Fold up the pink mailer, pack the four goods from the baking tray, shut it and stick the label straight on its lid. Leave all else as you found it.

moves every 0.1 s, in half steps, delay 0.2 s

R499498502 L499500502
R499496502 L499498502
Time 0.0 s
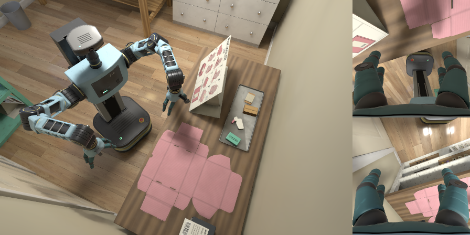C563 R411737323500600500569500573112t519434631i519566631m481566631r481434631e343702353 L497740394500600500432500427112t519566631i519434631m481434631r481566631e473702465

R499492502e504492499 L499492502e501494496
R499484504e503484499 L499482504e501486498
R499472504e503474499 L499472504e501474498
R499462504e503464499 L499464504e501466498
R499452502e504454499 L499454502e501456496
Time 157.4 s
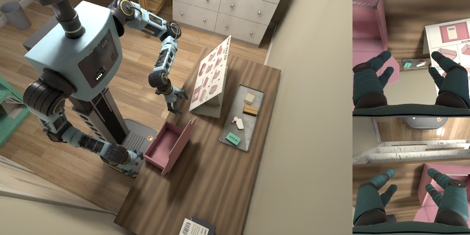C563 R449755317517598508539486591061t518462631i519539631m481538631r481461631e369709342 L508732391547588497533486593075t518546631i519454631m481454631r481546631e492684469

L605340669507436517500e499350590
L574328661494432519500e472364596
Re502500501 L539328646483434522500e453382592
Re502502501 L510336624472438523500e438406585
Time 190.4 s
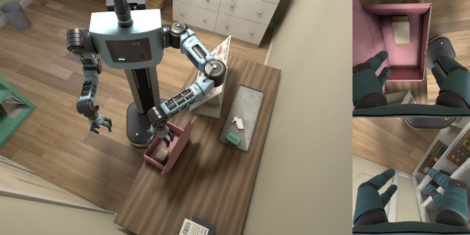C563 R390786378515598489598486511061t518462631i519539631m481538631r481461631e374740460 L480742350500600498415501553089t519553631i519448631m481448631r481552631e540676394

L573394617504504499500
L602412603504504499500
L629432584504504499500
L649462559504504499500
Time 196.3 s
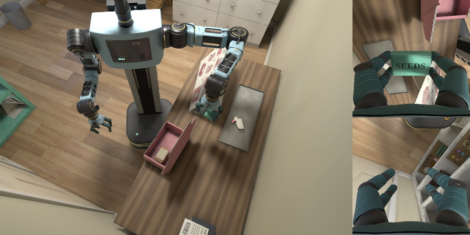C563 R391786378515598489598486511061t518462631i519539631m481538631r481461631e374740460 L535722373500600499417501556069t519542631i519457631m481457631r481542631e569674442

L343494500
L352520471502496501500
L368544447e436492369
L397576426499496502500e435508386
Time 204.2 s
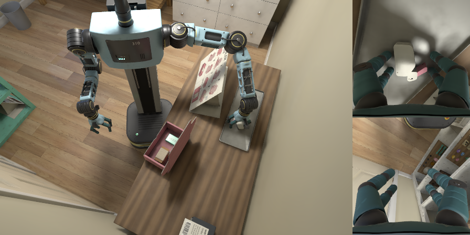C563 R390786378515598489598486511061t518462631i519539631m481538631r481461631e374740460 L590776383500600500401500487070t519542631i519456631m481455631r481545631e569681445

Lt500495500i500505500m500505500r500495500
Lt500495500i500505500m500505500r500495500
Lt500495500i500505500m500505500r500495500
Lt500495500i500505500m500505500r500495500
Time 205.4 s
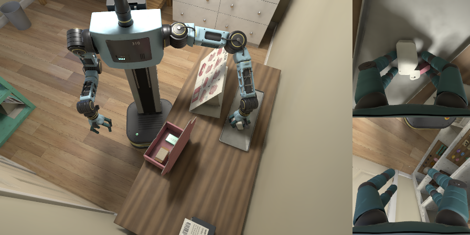C563 R390786378515598489598486511061t518462631i519539631m481538631r481461631e374740460 L590776383500600500401500487041t519525631i519468631m481464631r481537631e569681445

Lt500496500
Lt500496500
Lt500496500
Lt500496500
Lt500496500
Lt500496500
Lt500496499i500509499m500510499r500490499
Lt500491496i500520496m500519497r500481497
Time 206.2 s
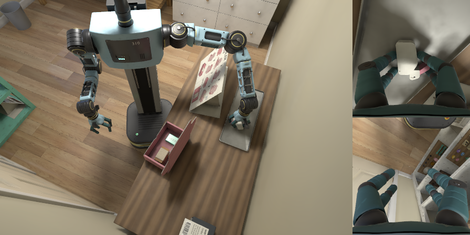C563 R390786378515598489598486511061t518462631i519539631m481538631r481461631e374740460 L590776383500600500401500487035t519518631i519466631m481464631r481537631e569681445

Lt500486494i500527493m500526494r500474494
Li500526493m500521495r500479495
Lm500517496r500483496
Lm500516496
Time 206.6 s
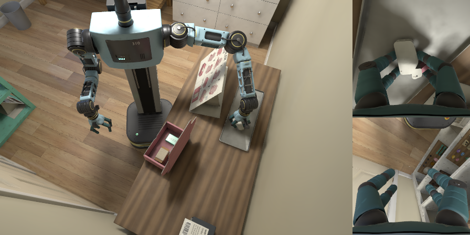C563 R391786378515598489598486511061t518462631i519539631m481538631r481461631e374740460 L590776383500600500401500487031t519516630i519468631m481472630r481529630e569681445

hold
L497488501
L497466501
L476442488500504500500t499489495i500522494m500512497r500487497
L439426467500510500500t499491497i500518496m500508499r500491499
L405418448500516500500t499490496i500521495m500511498r500489498
L387410440500518500500t499488496i500524494m500514497r500485497
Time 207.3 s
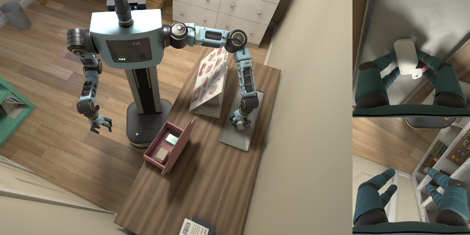C563 R391786378515598489598486511061t518462631i519539631m481538631r481461631e374740460 L590773383500600500401500488031t519516630i519469631m481472630r481529630e570680447

L384402443502520501500t499486495i500526493m500517496r500483496
L383394453501520503500
L385386465501520503500
L386380477499520502500t499487495
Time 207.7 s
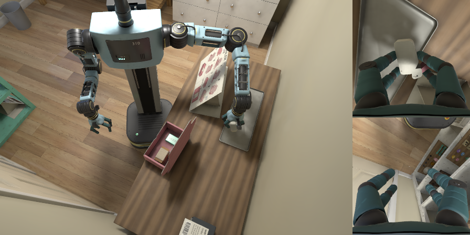C563 R390786378515598489598486511061t518462631i519539631m481538631r481461631e374740460 L574759374501600500400501497031t519516630i519469631m481472631r481529630e570678447

L385380492500520500500
L384380504502520501500
L380388517502520501500
L374398528502522501500
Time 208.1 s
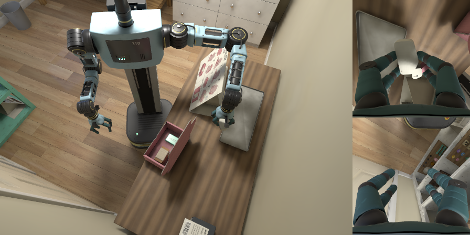C563 R391786378515598489598486511061t518462631i519539631m481538631r481461631e374740460 L556741369500600499400500508031t519516630i519469631m481472631r481529630e570677445

Re498500499 L363418535502522501500e495480467
L353440536502522501500
L344466529501520503500
L341494520501520503500
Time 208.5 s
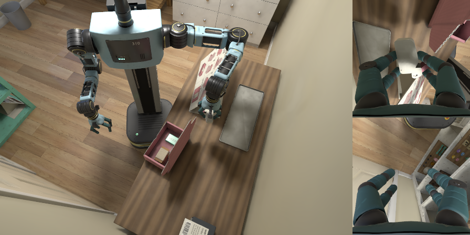C563 R391786378515598489598486511061t518462631i519539631m481538631r481461631e374740460 L536724373501600499402501519031t519517630i519470631m481473631r481528630e569675442

L341520501501520503500
L345540481501520503500e448498371
L357560460501520503500e434508367
L374578440501520503500e426518374
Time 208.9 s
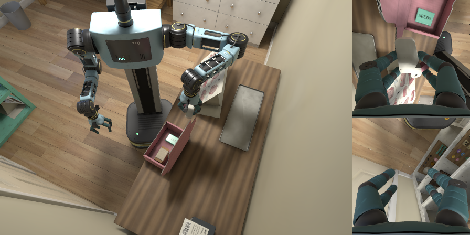C563 R390786378515598489598486511061t518462631i519539631m481538631r481461631e374740460 L512721376501600499405501530031t519517630i519470631m481472631r481527630e566672429

L404598431501520503500e427528398
L438618429499522502500
L477626438497520501500
L510622455497518503500
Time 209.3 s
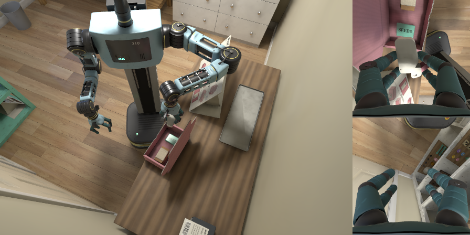C563 R390786378515598489598486511061t518462631i519539631m481538631r481461631e374740460 L491732368501600501409501541031t519517630i519470631m481472631r481527630e555674408

L525598474497514503500i501524493r501486497
L522560490
L511528497
hold
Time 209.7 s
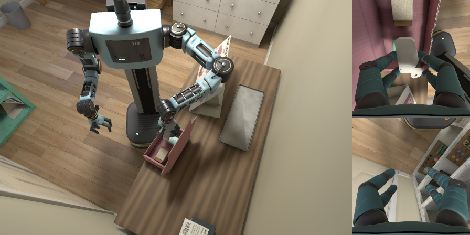C563 R390786378515598489598486511061t518462631i519539631m481538631r481461631e374740460 L489751359500600501413500550031t519517630i519470631m481472631r481527630e550681403

Lt499491497i501517496m501508498r501494499
Li501517496m501508498r501494499
L502504501t499489496i501517496m501508498r501494499
L509524497i501517496m501508498r501493498
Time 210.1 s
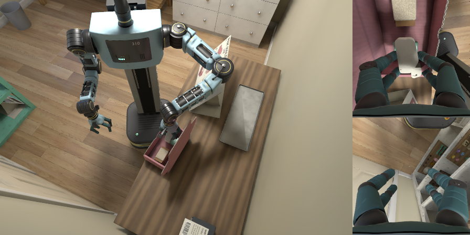C563 R390786378515598489598486511061t518462631i519539631m481538631r481461631e374740460 L491755358500600500414500551032t519518630i519470631m481472631r481528631e550683403

L517548493
L517570493
L514578496i501518496m501510498e489526495
L507570498t500487495i501521495m501513497r501490498
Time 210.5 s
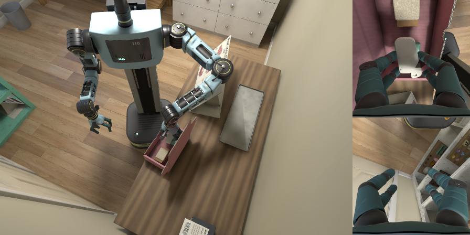C563 R390786378515598489598486511061t518462631i519539631m481538631r481461631e374740460 L492759357500600500414500551032t519518630i519469631m481472631r481528630e550684404

L504554501t500489496i501517496m501511497r501491498
L502532501t500496499i500506499m500503499r500497499
L501516503t500501500i500499500m500499500r500501500
Lt500503500i500497500m500497500r500503500
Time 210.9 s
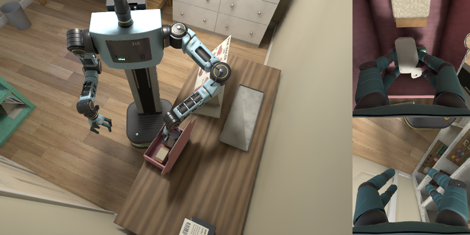C563 R390786378515598489598486511061t518462631i519539631m481538631r481461631e374740460 L494770357500600500414499551032t519518630i519469631m481472630r481528630e549688403

Lt500505500i500495500m500495500r500505500
Lt500520500i500487500m500486500r500514500
Li500490500m500489500r500511500
Lt500515500i500496500m500496501r500504501
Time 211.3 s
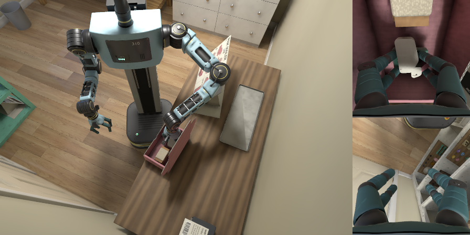C563 R390786378515598489598486511061t518462631i519539631m481538631r481461631e374740460 L494771357500600500414500551041t519522631i519465631m481468630r481532630e549689403

Lt500505500i500504500
Lt499500500
Lt500498500
Lm500501500
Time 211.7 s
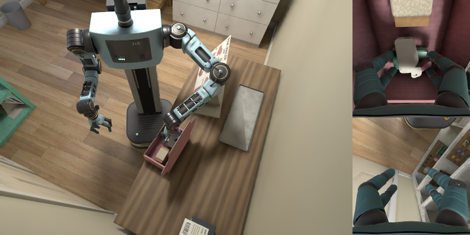C563 R390786378515598489598486511061t518462631i519539631m481538631r481461631e374740460 L494771357500600500414500551063t519539631i519460631m481461631r481539631e549689403

Lt500499500
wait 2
L499480502
L499458502
L499442502
L499434504
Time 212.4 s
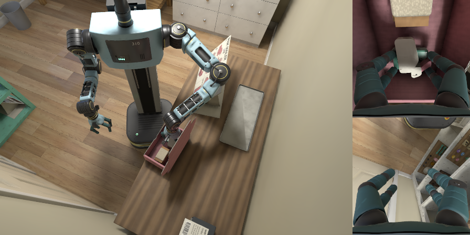C563 R390786378515598489598486511061t518462631i519539631m481538631r481461631e374740460 L494771357500600500414500551059t519538631i519462631m481462631r481538631e549689403

L495422503
L489412507
L477406514e503460497
L469412520
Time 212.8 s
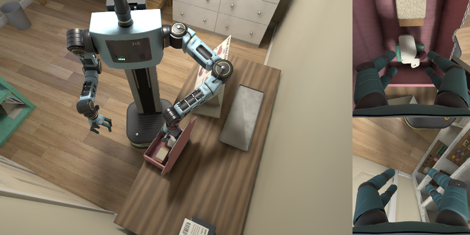C563 R390786378515598489598486511061t518462631i519539631m481538631r481461631e374740460 L494761357499600500414500551059t519538631i519462631m481462631r481538631e551685404

L473436519
L482464511
hold
hold
